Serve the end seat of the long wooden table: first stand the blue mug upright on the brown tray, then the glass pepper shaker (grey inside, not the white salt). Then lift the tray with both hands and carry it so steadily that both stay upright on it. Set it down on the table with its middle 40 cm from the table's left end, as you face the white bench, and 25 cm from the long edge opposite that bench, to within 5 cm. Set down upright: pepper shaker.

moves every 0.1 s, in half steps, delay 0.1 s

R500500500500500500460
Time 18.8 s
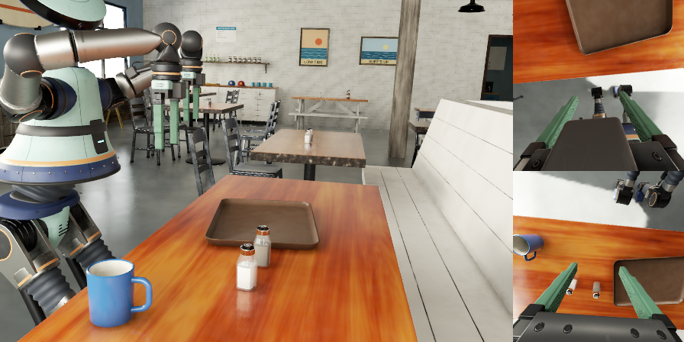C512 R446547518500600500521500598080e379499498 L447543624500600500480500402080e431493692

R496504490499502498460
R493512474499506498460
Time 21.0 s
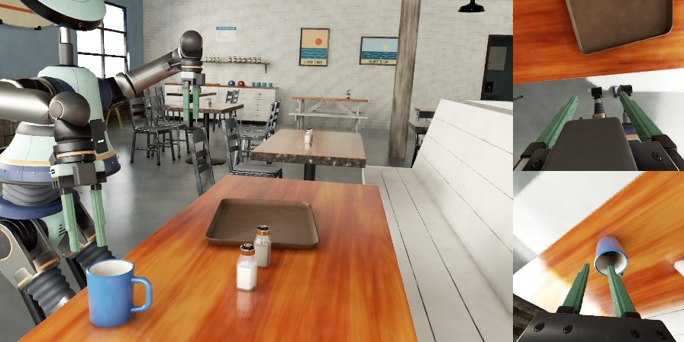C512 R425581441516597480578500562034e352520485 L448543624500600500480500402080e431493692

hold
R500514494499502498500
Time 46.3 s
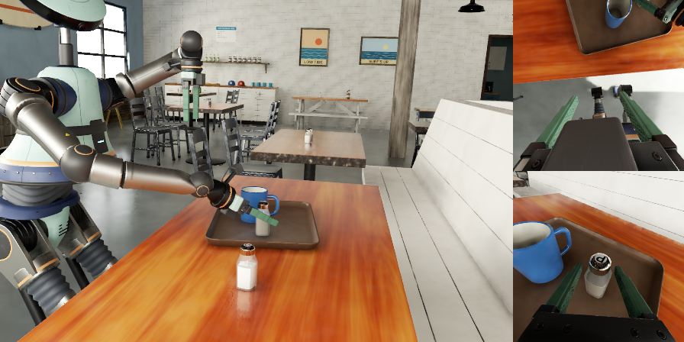C512 R510604561576550540547500412064e397559517 L447543624500600500480500402080e431493692

hold
R486490493 L515512503499498496460
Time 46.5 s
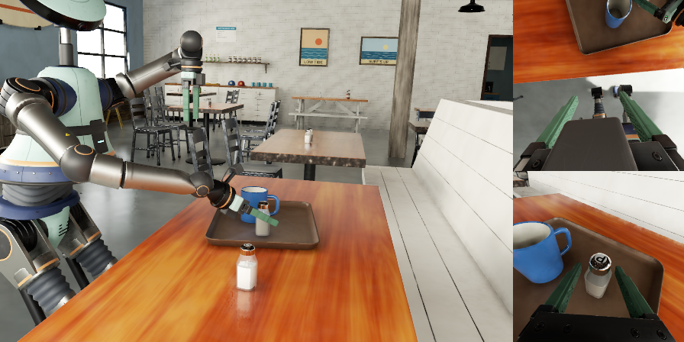C512 R510604561576550540547500412064e397559517 L448543624500600500480500402080e431493692

R471478485 L535528504495498491460
R456466477 L553542507494496487460
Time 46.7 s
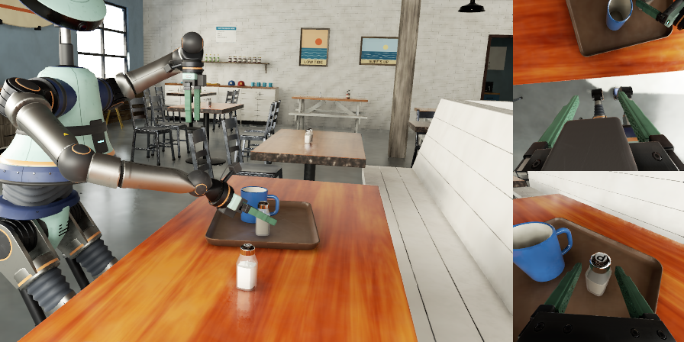C512 R508603560577550540547500412064e396558516 L450545624502600500481500402071e431494692

R448456474 L566552509493494482460
R451434474 L580562510490492479468
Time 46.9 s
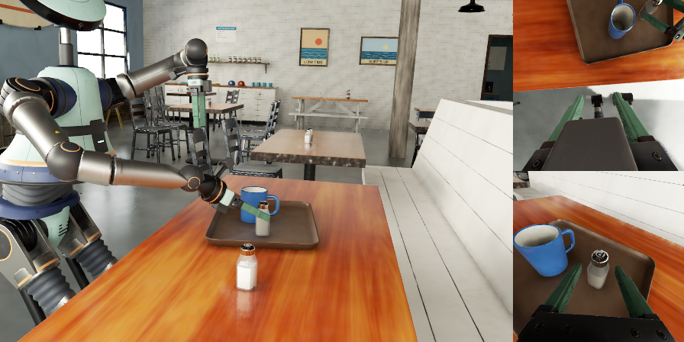C512 R502599558577550540547500411064e392556510 L456550625508600497483499402053e432496694

R458416479500500503494 L590570512488492476500e505536524
R466422479501506510500 L594574514489492475500e504536523
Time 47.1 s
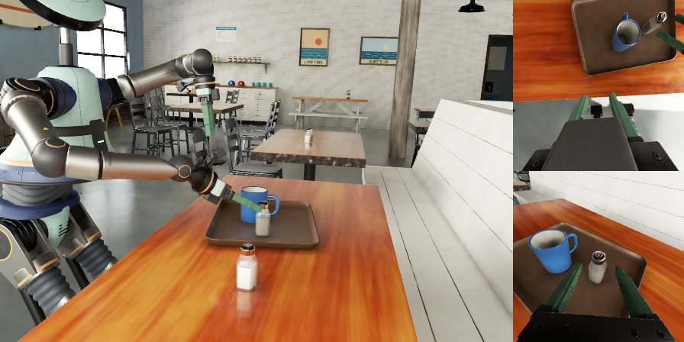C512 R497591555577550540546500411064e387554504 L465557626516599494486496401035e433500697

R468446472503512519500 L594574514489492475500e506542519
R465494459506522532494 L597574514488492474500e506544516
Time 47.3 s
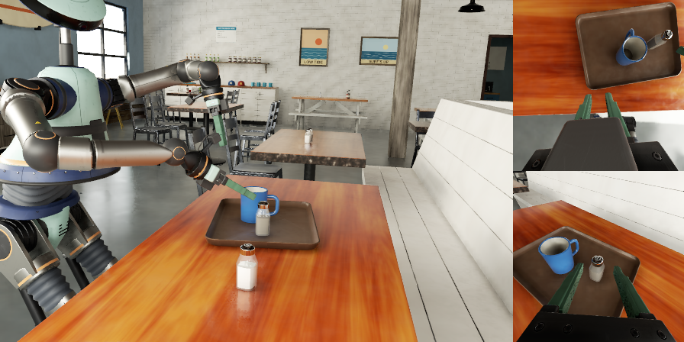C512 R494583552576554538543502410058e384549500 L475566627525596490488493401026e433504699

R460538450507532542500 L600572514488492474500
R458560449508534546494 L597572514488492474500
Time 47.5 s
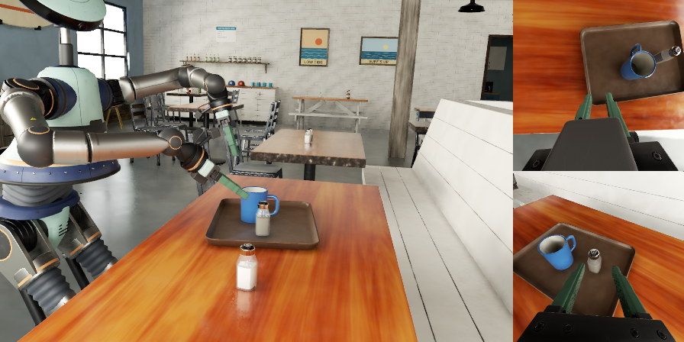C512 R490584547571563532533510406052e383547498 L486574629534593487490490401026e434509701

R460560450507534544500 L596572513488490474500
R464552455507530539494 L596570513488490474500
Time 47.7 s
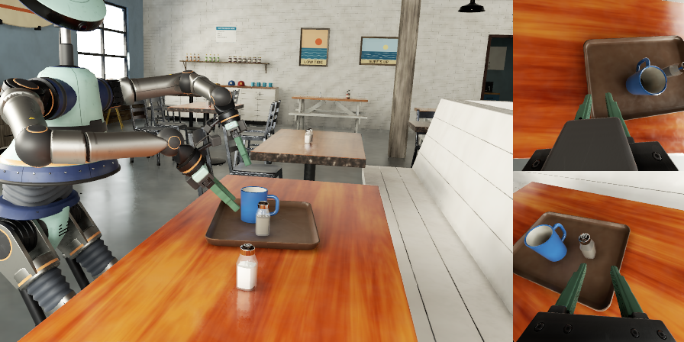C512 R485591541563573525518517403046e382546497 L496582631543589484492487401026e435514701

R469542464506524532500 L591566514489492475500e508546491
R476532473503518524494 L581560512489494478500e508538485
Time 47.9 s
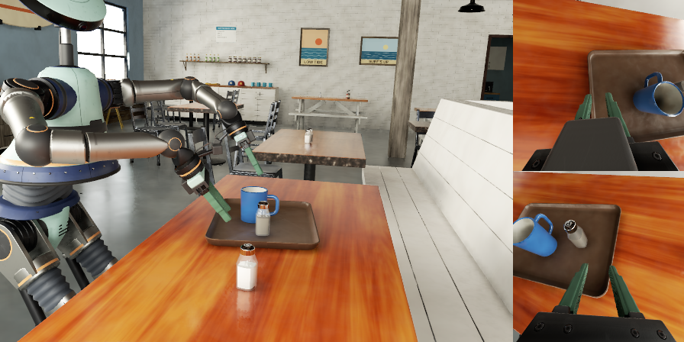C512 R480597536554582520502522402040e382546497 L509591633553583482494482402026e436523700

R484522482502512517500e505500503 L569550509491494481500e507538483
R492512491501506510494e504498502 L551536506493496485500
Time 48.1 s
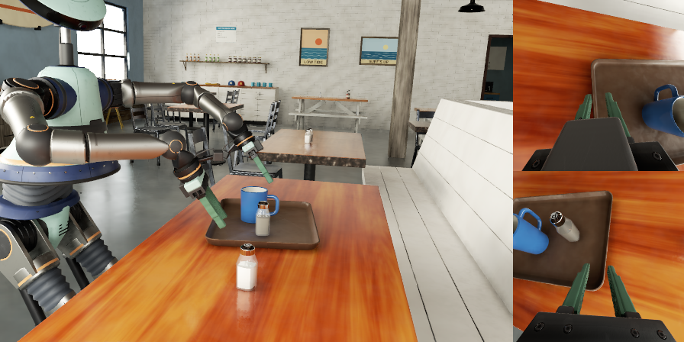C512 R479599534550585518497522403034e382545497 L515596634558579480494480402026e437524699

Re503496500 L535524504494496490500
R500498500 L518512503
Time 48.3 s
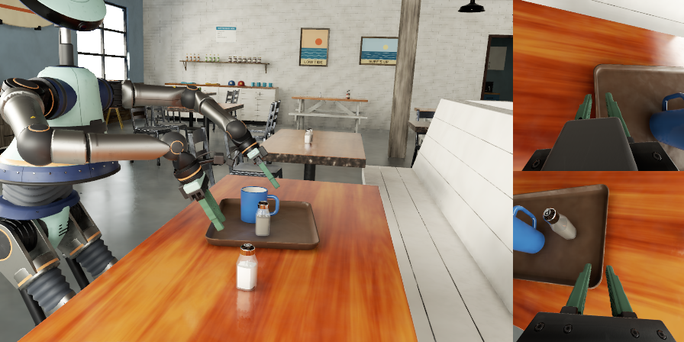C512 R478600533548586517495523403028e383545498 L519599634562576479494478403026e438528697

L506504500
hold
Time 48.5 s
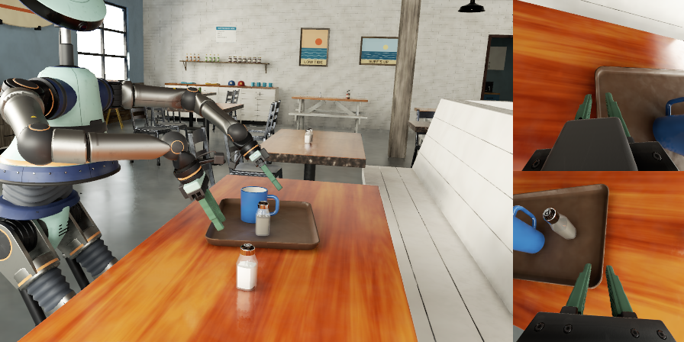C512 R478600533548586517495522403028e383545497 L521600634563575479495477403026e438530696

hold
R506514498500500500497 L506512498
R512528495 L515526495
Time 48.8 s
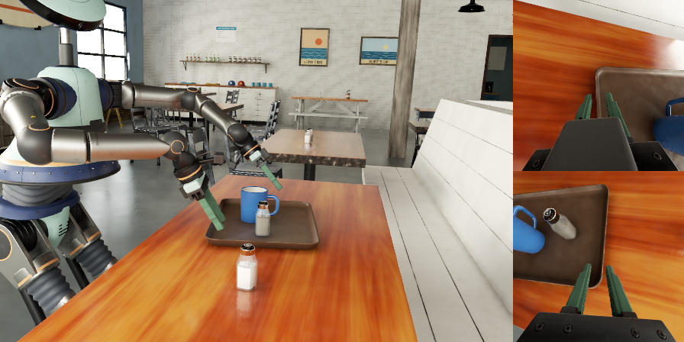C512 R478600533548586517495522403027e383545498 L521601634563575479495477403026e438531696

R516540497 L520534493502500499500
R517542498 L520534493
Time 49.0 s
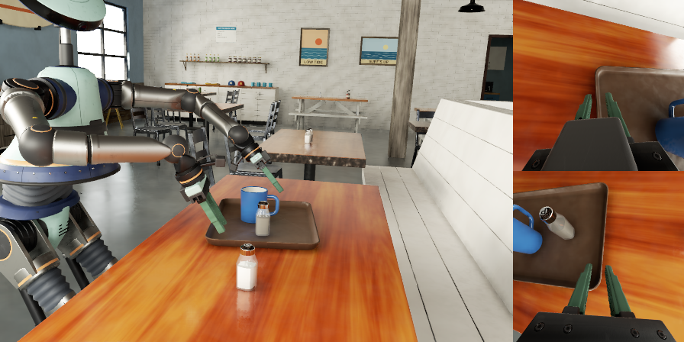C512 R479602533548586517495523403025e384546498 L522603634563575479495477403026e438532694

R515536503 L518528493499500498500
R511526504500502497500 L515522495
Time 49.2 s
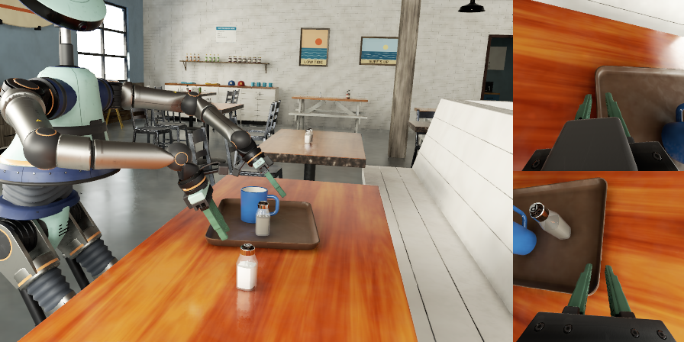C512 R481607533547586517495523403025e385548500 L525607633563575480495478403026e439535691

R505514503 L509512498
R501504502500500500500
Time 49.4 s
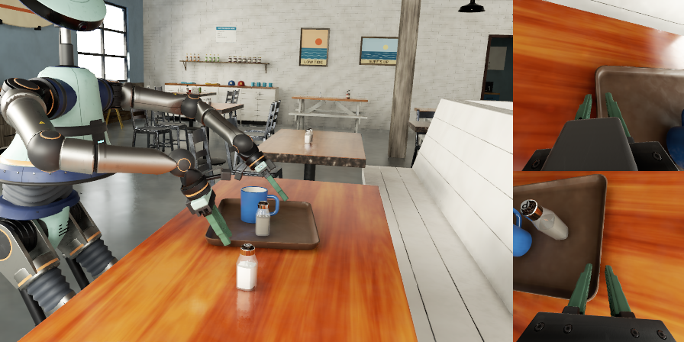C512 R482610533548586517494523403025e386550501 L526610633563574479495477403026e439536689

hold
hold
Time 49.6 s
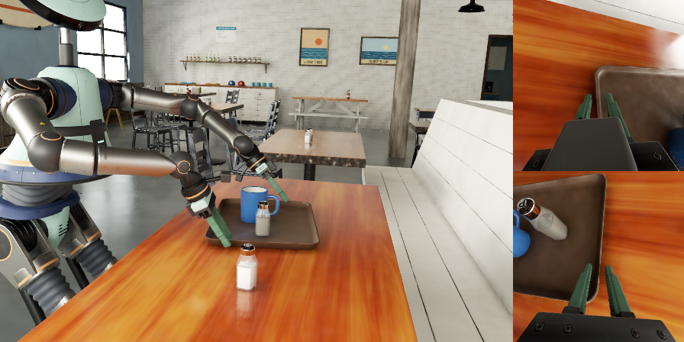C512 R483611533548586517494523403025e386550502 L526610632563574479495477403026e439537689

R500500500500500500475 L501500502500500500474
hold
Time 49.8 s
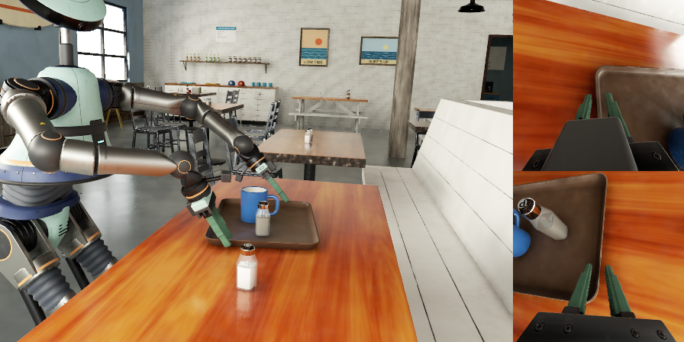C512 R483611533548586517494523403024e387550502 L526610632563574479495477403025e439537689

L500500500
hold
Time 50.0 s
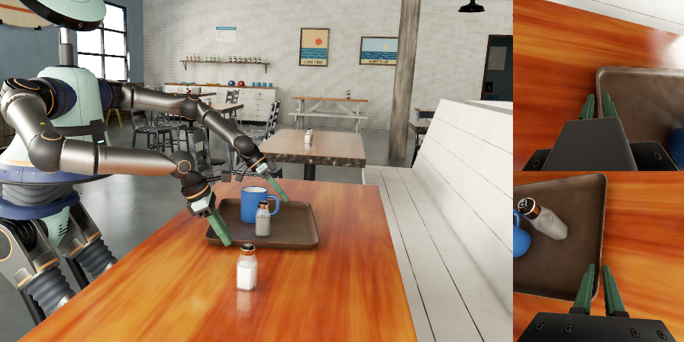C512 R483611533548586517494523403011e387550502 L527610633563574479495477403011e439537689

hold
hold
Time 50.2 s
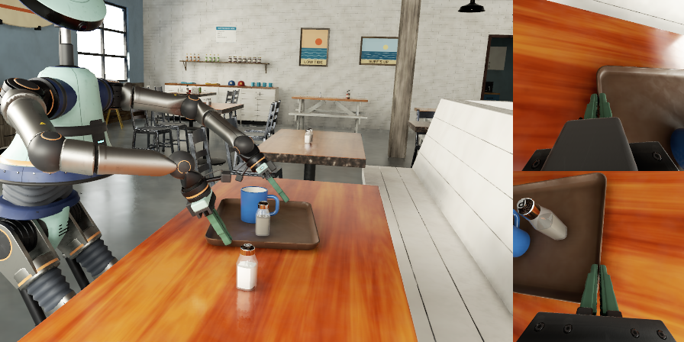C512 R483611533548586517494523403004e386550502 L527610633564574480495478403004e439537689

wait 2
R500492503 L499492496
R500484503 L499484496
R501472504 L500472497
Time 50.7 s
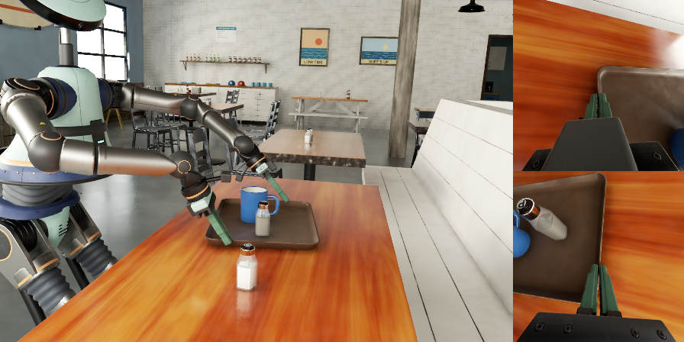C512 R482611533548586517494523403003e386549501 L527610633563575480495478403003e439537689

R502464506 L499462498
R501458507 L500456500e499472511
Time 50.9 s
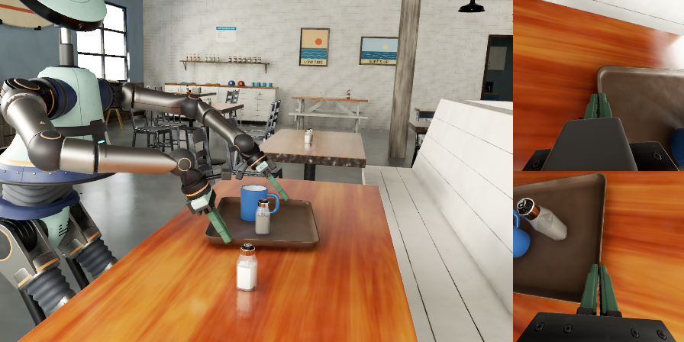C512 R483609533548586517494523403003e386549501 L527608633563575480495478403003e439536690

R502452509 L498452501e501466510
R502448517 L499448508e496472520
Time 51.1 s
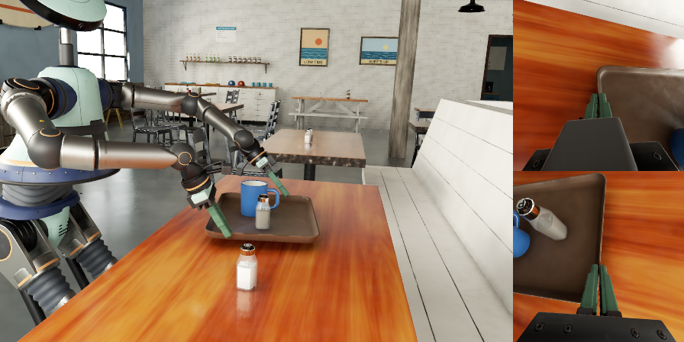C512 R483605534548586517494523403003e387548501 L527604634563575480495478403003e439533691

R501448526 L500448518e496474522
R503458537 L502458530
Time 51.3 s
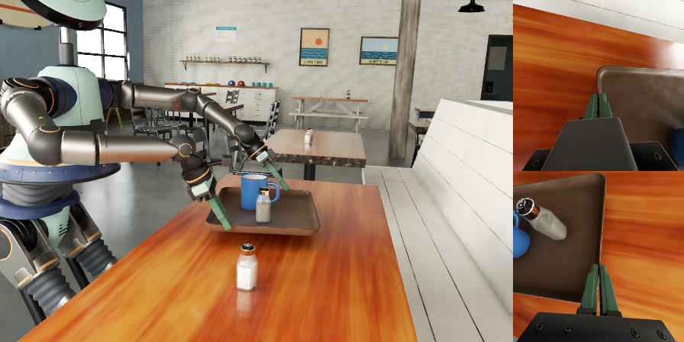C512 R483600535548586517494523403004e387546500 L527600635563575480495478403003e439530693

R505468546 L504466539
R505482551 L504482544
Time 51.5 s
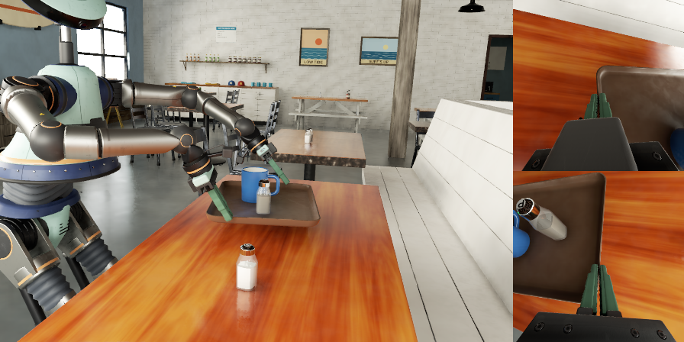C512 R483596538548586517493523403004e388543501 L527595639563575480495478403003e438528696

R505486554 L505488546
R505492554 L504492547
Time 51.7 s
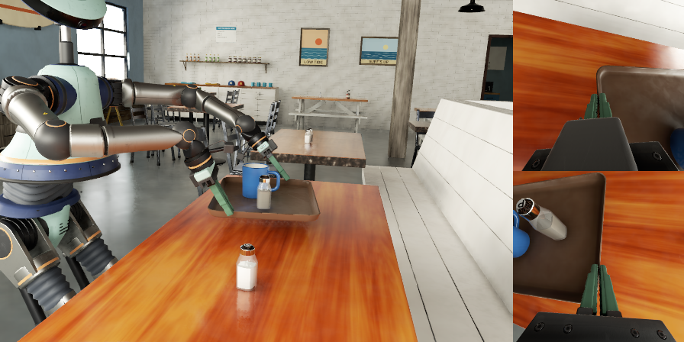C512 R483594544548586517493523403004e391543503 L528594644563575480495478403003e437527700

R505494554 L502492548
R503494556 L504492547
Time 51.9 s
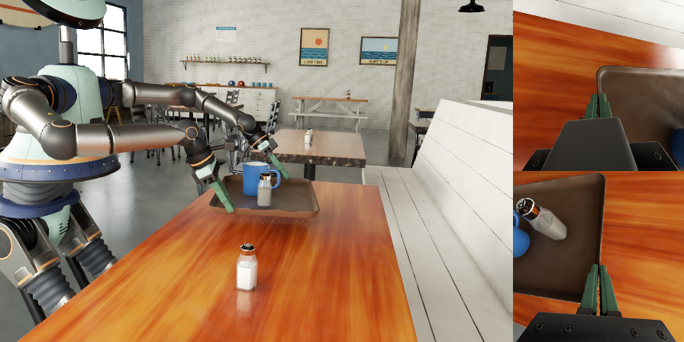C512 R484594549548586517493523403004e393544505 L528594649563575479495478403003e435527703

R503494556 L504494547
R505496554 L505494549
